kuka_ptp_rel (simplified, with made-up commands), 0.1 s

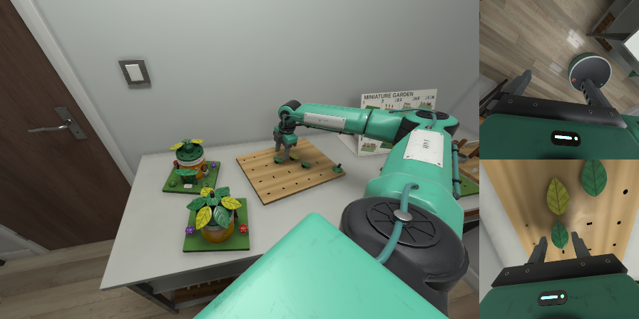R joints 76 84 -86 97 -92 80 -62, 490 -586 70, 0 0 -100, -97 26 0, 51. L joints 31 114 -18 121 115 -92 21, 359 502 314, 0 0 -100, 0 -100 0, 110. Torso joints 597. Base. Head -38 42. Camera 118 -52 595, 58 -46 -67, -61 -79 0

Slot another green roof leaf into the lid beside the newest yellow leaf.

; hold
